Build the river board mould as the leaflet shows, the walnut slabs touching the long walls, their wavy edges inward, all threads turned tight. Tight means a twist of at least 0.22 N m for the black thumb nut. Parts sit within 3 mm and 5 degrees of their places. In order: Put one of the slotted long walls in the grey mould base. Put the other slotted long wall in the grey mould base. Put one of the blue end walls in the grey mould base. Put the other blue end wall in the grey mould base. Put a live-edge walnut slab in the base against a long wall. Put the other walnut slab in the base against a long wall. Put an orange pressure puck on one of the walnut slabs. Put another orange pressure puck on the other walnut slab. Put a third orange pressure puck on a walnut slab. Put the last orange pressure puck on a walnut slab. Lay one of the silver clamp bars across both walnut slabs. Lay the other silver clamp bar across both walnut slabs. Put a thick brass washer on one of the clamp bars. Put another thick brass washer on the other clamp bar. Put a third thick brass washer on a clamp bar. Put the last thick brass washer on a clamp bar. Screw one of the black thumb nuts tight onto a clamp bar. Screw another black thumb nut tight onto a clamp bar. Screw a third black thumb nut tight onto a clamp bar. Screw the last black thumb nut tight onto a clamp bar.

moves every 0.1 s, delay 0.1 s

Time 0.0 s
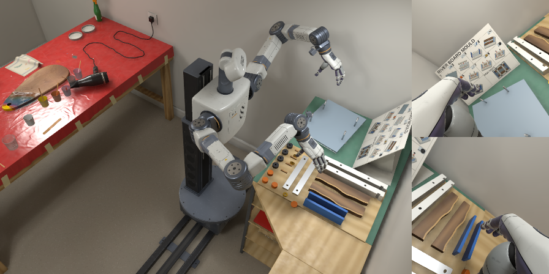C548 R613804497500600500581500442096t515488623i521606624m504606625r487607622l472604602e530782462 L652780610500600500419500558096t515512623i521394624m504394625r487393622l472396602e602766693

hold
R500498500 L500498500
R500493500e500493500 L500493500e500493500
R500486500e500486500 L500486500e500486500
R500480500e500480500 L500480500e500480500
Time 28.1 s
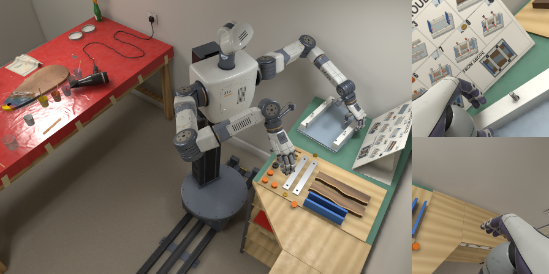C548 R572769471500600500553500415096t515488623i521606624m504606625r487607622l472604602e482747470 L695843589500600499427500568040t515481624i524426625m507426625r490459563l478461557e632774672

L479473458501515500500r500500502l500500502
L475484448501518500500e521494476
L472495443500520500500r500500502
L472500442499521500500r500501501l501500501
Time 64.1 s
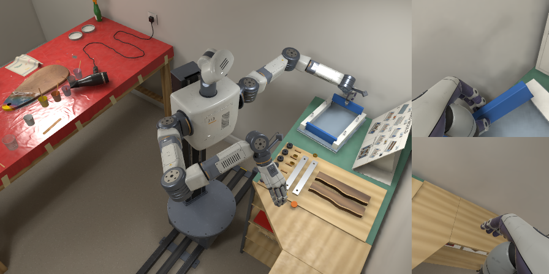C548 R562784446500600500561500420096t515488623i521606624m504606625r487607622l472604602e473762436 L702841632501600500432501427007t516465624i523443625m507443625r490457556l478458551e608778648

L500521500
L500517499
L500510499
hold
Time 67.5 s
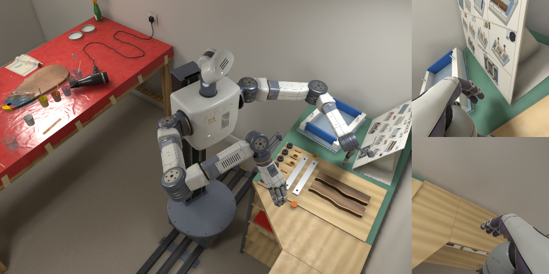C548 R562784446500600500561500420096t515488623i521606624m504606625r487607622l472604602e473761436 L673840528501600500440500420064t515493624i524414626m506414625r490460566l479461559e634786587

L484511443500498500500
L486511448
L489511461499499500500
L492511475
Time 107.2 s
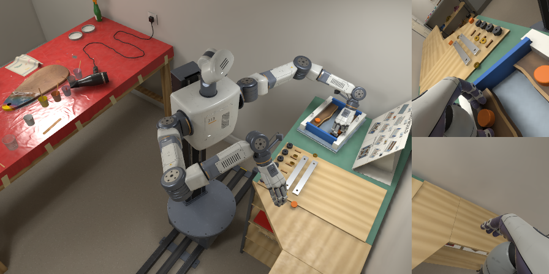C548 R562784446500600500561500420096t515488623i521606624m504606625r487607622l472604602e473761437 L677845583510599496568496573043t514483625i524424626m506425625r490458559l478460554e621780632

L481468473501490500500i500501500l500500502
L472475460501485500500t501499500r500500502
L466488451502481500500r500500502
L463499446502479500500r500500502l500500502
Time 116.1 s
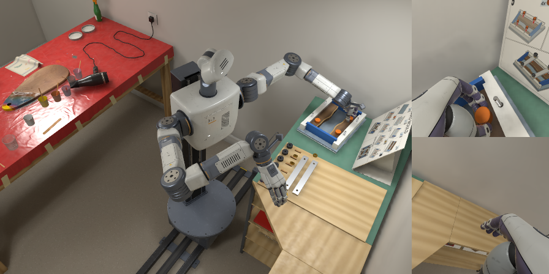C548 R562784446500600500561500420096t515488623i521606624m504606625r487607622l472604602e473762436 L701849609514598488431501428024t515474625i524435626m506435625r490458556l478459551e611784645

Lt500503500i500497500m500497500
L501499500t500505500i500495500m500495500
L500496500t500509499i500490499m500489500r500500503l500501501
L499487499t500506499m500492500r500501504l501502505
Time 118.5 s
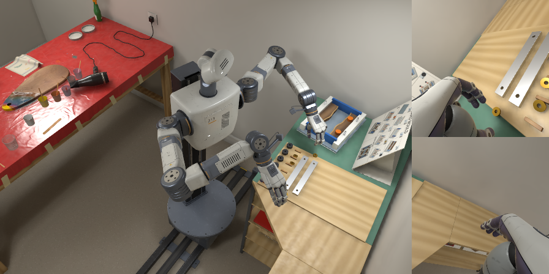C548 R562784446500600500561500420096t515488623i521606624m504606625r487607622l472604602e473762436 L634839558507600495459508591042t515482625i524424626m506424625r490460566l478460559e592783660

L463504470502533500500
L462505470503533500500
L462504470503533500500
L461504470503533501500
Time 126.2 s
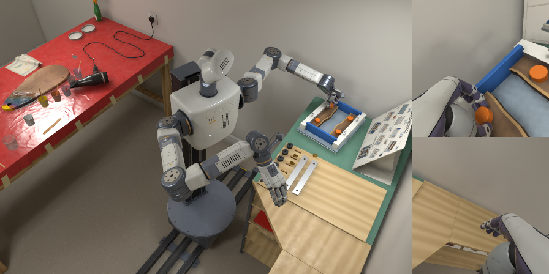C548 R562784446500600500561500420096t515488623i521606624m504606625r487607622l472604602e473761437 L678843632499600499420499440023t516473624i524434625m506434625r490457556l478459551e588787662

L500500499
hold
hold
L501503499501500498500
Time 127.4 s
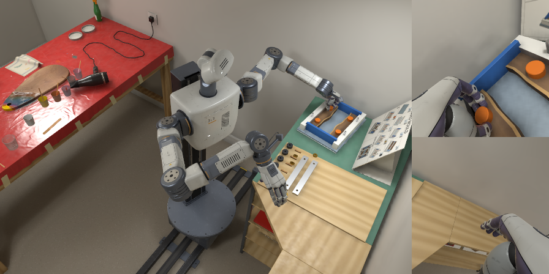C548 R562784446500600500561500420096t515488623i521606624m504606625r487607622l472604602e473761437 L679849631502600500420502440023t516473624i524435625m506434625r490457556l478459551e589786661

hold
L500501500t500495499i500503499m500503499
Lt500499500i500500501m500501500
Lt500502500i500498500m500498500
Lt500504500i500496500m500496500
Lt500509500i500491499m500490500r500501502l500501501
Lr500503503l501503503
Lt500508500m500495500r500502506l500502505
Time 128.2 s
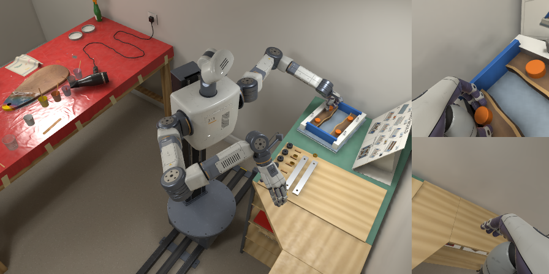C548 R562784446500600500561500420096t515488623i521606624m504606625r487607622l472604602e473761437 L679849631502600500420502440037t515479624i524428625m506427625r490458557l478459552e589786661

Lr500501504l500501503
Ll500500502
Lt500499500r500500502l501500502
L500499500
L500497500r500500502
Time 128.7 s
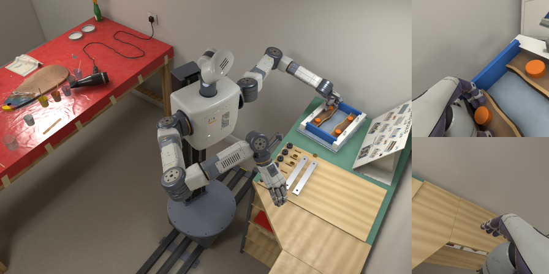C548 R562784446500600500561500420096t515488623i521606624m504606625r487607622l472604602e473761437 L679849631502600500420502440045t515484624i524424625m506424625r490460563l479461557e589786661

L500497500t500498500r500500502l500500502
L500498500r500500502
L500499500r500500502
Ll500500501
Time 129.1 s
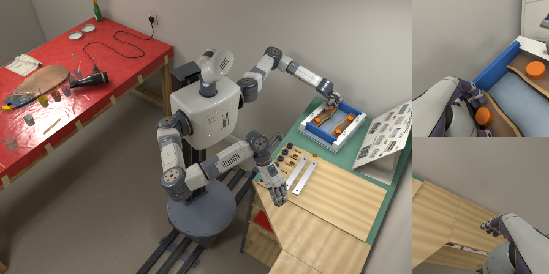C548 R562784446500600500561500420096t515488623i521606624m504606625r487607622l472604602e473761437 L679848631502600500420502440043t516482624i524424625m506424625r490460565l479461559e589786662

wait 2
R500498500 L500498500
R500491500e501493500 L500491500e499494500
R500483500e501484500 L500483500e499485500
R500476500e500477500 L500476500e499478500
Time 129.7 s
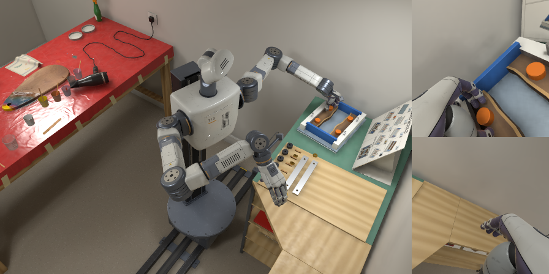C548 R562783446500600500561500420096t515488623i521606624m504606625r487607622l472604602e473760437 L679847631502600500420502440042t516482624i524424625m506424625r490460566l478461559e588786662

R500474500e500475500 L500474500e499476500
R500473500e500475501 L500473500e499476500
R500479500e500479500 L500479500e500479500
R500487500e499484499 L500487500e500481500
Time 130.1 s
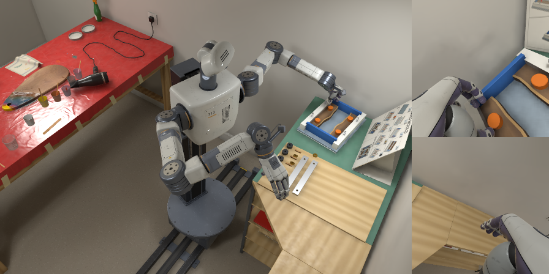C548 R562772446500600500561500420096t515488623i521606624m504606625r487607622l472604602e473750437 L679836631502600500420502440042t516482624i524424625m506424625r490460566l478461559e588776662

hold
hold
L500500500
hold
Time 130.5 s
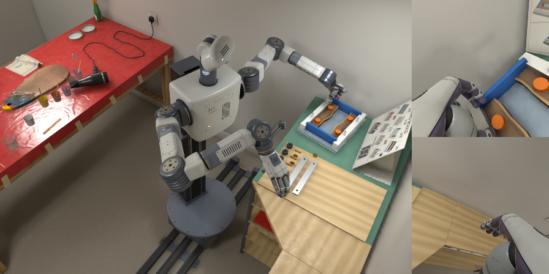C548 R562769446500600500561500420096t515488623i521606624m504606625r487607622l472604602e473746436 L679833631502600500420502440042t516482624i524424625m506424625r490460566l478461559e589771662

hold
L500500499
L499500497 B499501501
L499500494500501500500 B499503502
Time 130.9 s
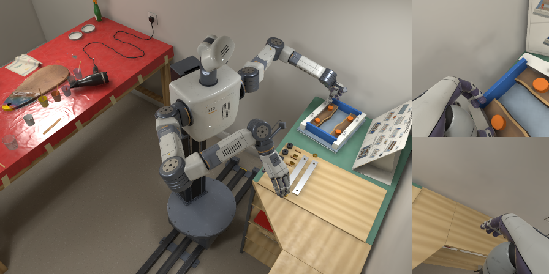C548 R562769446500600500561500420096t515488623i521606624m504606625r487607622l472604602e473746436 L679832631502600500420502440042t516482624i524424625m506424625r490460566l478461559e589771662

L498500491 B499506503
L498501488500501500500 B497508505
L497501485500501500500 B496510506
L496500483 B497511507
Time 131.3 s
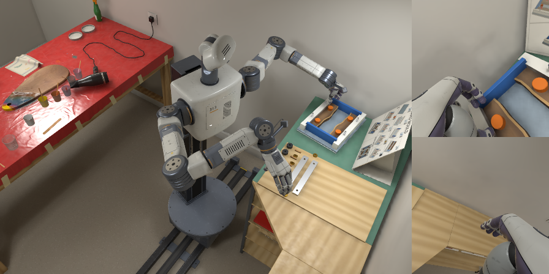C548 R565769449500600500562500421096t515488623i521606624m504606625r487607622l472604602e475746438 L678833631502600501420502440042t516482624i524424625m506424625r490460566l478461559e590771664

L496500480500502500500 B497513507
L495500477 B496514508
L495500476500502500500 B495514508
L494500476499502500500 B495515509
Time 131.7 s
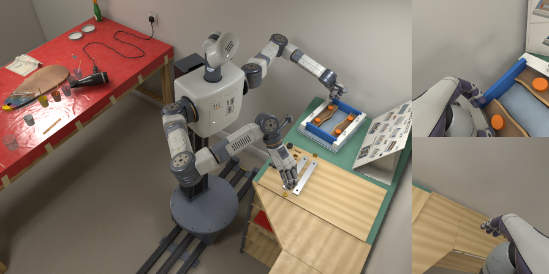C548 R571769455500600500563500423096t515488623i521606624m504606625r487607622l472604602e481746442 L679833630502600501420502440042t516482624i524424625m506424625r490460566l478461559e594770669

L493499476499502500500 B496516510
L494500476500502501500 B496516510
L495501475500502501500e511501493 B496516509
L494500475500502500500e510501494 B496515509
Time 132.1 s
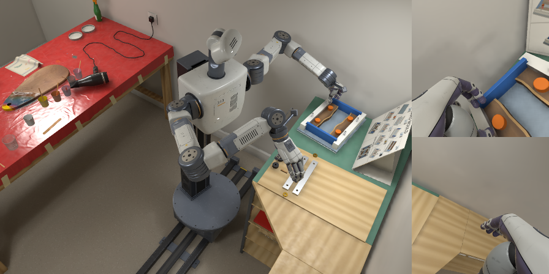C548 R578769463500600500565500424096t515488623i521606624m504606625r487607622l472604602e489746447 L678832631502600500420502440042t516482624i524424625m506424625r490460566l478461559e599770675

L494499477e510499494 B496514508
L493500480500501500500e510500493 B497513508
L494499481500501500500 B498513507
L496501484500502501500 B498511506
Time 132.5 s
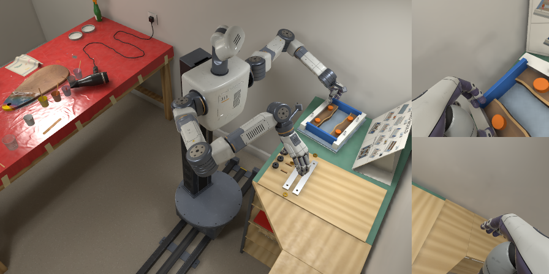C548 R584768470500600500567500426096t515488623i521606624m504606625r487607622l472604602e495746452 L678832631502600500420502439042t516482624i524424625m506424625r490460566l478461559e605770679

L497501487 B498509505
L497500490 B498506504
L497499493 B499504503
L498499496 B500502502
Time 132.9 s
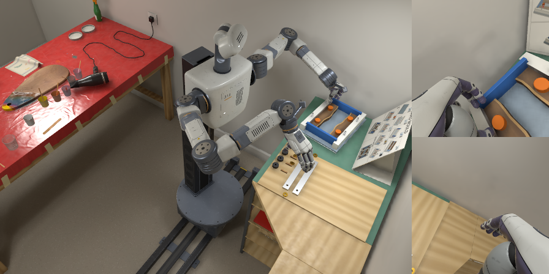C548 R588769474500600500568500427096t515488623i521606624m504606625r487607622l472604602e500746455 L679833631502600500420501440042t516482624i524424625m506424625r490460566l478461559e609769682

hold
hold
hold
hold
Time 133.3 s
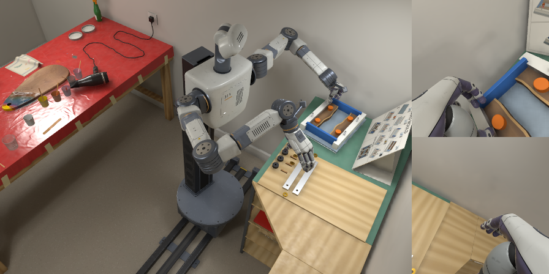C548 R589769474500600500568500427096t515488623i521606624m504606625r487607622l472604602e501746455 L678832631502600500420501439042t516482624i524424625m506424625r490460566l478461559e609769683

L495501491500503500500t500497500i499501501m500502500
L491502480500506500500t500493499i499503500m500504499r500500498l501499498
L484502465500511500500t500498500i500501500m500502500r499500500l501500500
L478503454500514500500t499501500i500501500r500500501
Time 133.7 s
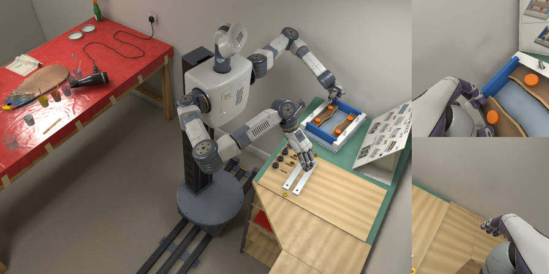C548 R589769474500600500568500427096t515488623i521606624m504606625r487607622l472604602e501746455 L676833626502600500417501444036t516477624i523426625m506427625r490460565l479461558e610769682

L473504445500517500500l500500501
L472504441500519501500
L472504440500519501500
L471504440500519501500
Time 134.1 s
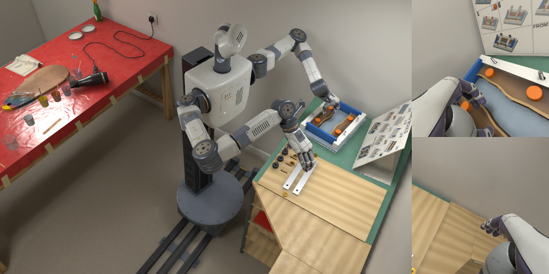C548 R588769474500600500568500427096t515488623i521606624m504606625r487607622l472604602e501746456 L665834603501600500406501466038t515480624i523426626m506426625r490460566l479461559e619766675

L471504440500519500500
L472504440500519500500e533494455
L471505440500519501500e531493450
L471504440500519501500e528494447
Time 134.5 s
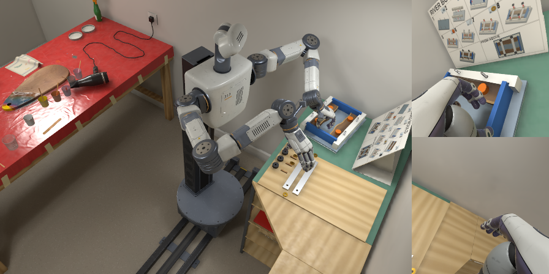C548 R589769474500600500568500427096t515488623i521606624m504606625r487607622l472604602e501746455 L653836578501600500400501493038t515480624i523426626m506426625r490460566l479461559e633764658

L471504440500519501500e523496445
L472504440500519500500e520496443
L472504441500518500500e515499442
L471504441499518501500e510498443
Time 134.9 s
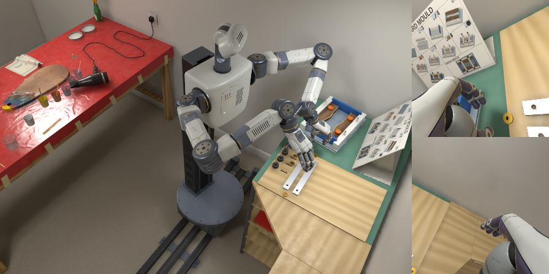C548 R589769474500600500568500427096t515488623i521606624m504606625r487607622l472604602e501746455 L641838553501600501402501520038t515480624i523426626m506426625r490460566l479461559e643762635

L470506440499519501500e505500440
L472506441500519500500
L474511445500518500500
L477515451499516500500
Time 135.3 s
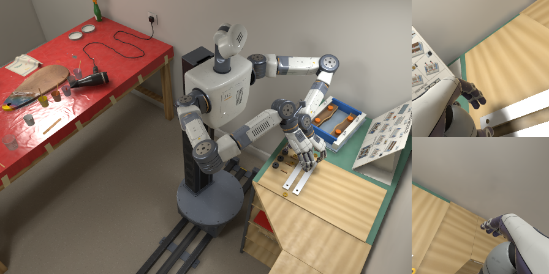C548 R588769474500600500568500427096t515488623i521606624m504606625r487607622l472604602e501746456 L629841528500600501411500546038t515480624i523426626m506426625r490460566l479461559e646762610

L484519467499511500500e495510468
L491518481499506500500e496509480
L497512494e498506492
hold
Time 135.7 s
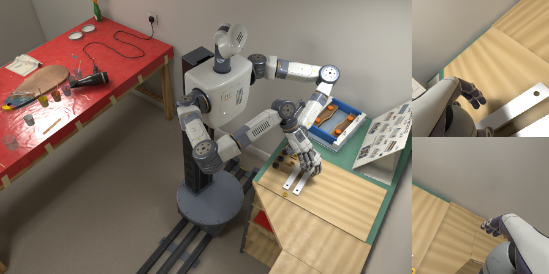C548 R588769474500600500568500427096t515488623i521606624m504606625r487607622l472604602e501746456 L623848515500600500418500558038t515480624i523426626m506426625r490460566l479461559e644766595

hold
hold
L501509500500500501500
L501519500
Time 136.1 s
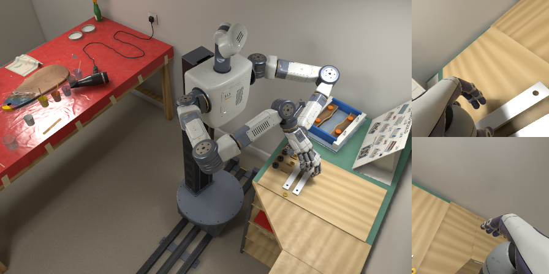C548 R588769474500600500568500427096t515488623i521606624m504606625r487607622l472604602e501746455 L623848516500600500418500557038t515480624i523426626m506426625r490460566l479461559e644767595

L501525500
L500523500
L500514500
hold
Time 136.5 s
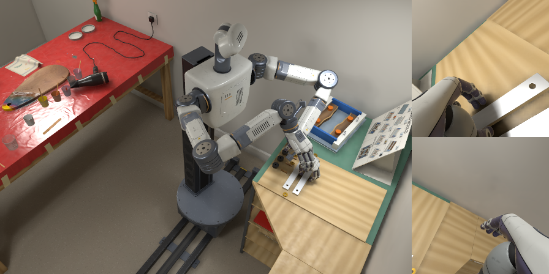C548 R589769474500600500568500427096t515488623i521606624m504606625r487607622l472604602e501746455 L624858516499600500418499558038t515480624i523426626m506426625r490460566l479461559e643772594

hold
Lt500496500i500505500m500505500
hold
Lt500496500i500506500m500505500
Lt500496500i500506500m500505500
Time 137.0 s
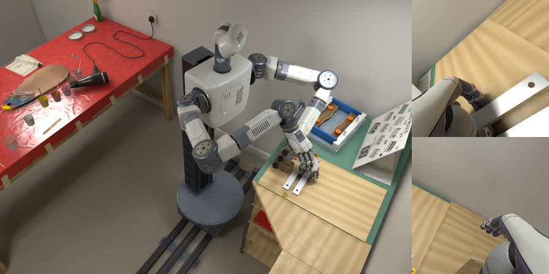C548 R588769474500600500568500427096t515488623i521606624m504606625r487607622l472604602e501746455 L624858515500600500418500558032t515477624i523430626m506430625r490460566l479461559e643773594

Lt500501500i500506500m500505500
Li500501500m500505500
L500501500t501493499i500504499m500503499r500500499
Lt501484497i499506498m500504498r500500497l500500497
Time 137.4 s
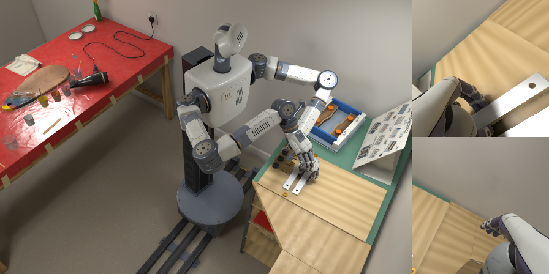C548 R589769474500600500568500427096t515488623i521606624m504606625r487607622l472604602e501746455 L624858515500600500418500557028t515478624i524435626m506435626r490460566l479461559e643773594

L500499500t502478495i499509497m500506497e501496500
L501491502500499500500t502480495r500500497l501500497e501493501
L504482505500497500500t502480495i499511497m499509497r500500497l501499498e503488507
L510471517500491500500m499510496l501499498e505484518
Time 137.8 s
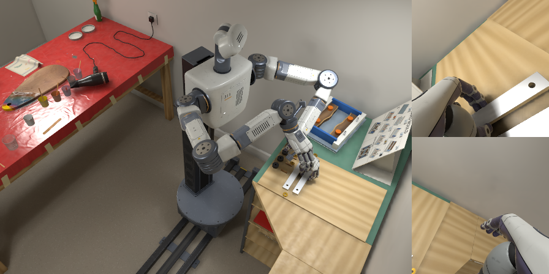C548 R589769474500600500568500427096t515488623i521606624m504606625r487607622l472604602e501746456 L624856516500600500418500557025t515475624i524435626m507434626r490460563l479461556e643772594

L517466531500484500500r500500497l500500498e506483529
L523470544500478500500l500500498e506484538
L528477552500473500500r500500497l500500498e504489542
L531484556501471500500e502492544
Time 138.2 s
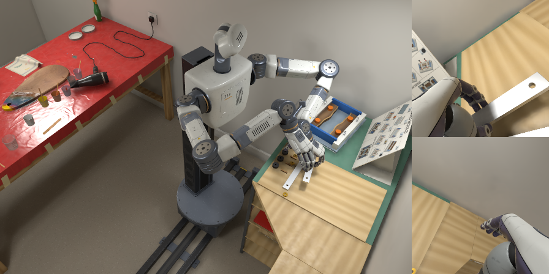C548 R588769474500600500568500427096t515488623i521606624m504606625r487607622l472604602e501746455 L631844530500600499406500535025t515475625i524435626m506435625r491460560l479460554e646766605

L531486557501471500500m500509497r499499498l500499498e499496546
L531486556501471500500e497496546
L531487557501470500500e495497546
Re499499500 L531487556501471500500r500499499l500499499e491496544
